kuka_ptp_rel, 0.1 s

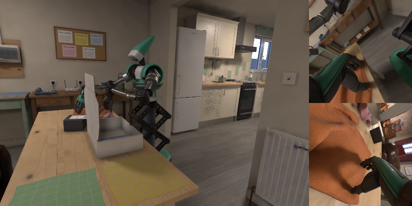R joints 64 25 -59 78 67 -55 -54, 623 -29 818, 40 -7 -91, 9 100 -3, 80, tips 15 3 126, 19 99 126, 4 97 125, -13 97 122, -28 97 106. L joints 56 44 -65 118 77 -63 -28, 373 14 816, 0 0 -100, 0 100 0, 59, tips 15 -10 125, 21 -84 126, 4 -83 125, -12 -78 122, -27 -81 109. Torso joints 219. Base. Camera 721 1510 1205, -46 -86 -21, -88 46 3

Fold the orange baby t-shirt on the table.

R: GRIP(83.8)
R: SET_thumb({thumb_x 0.0, thumb_y -0.9, thumb_z 0.1})
L: GRIP(58.8)
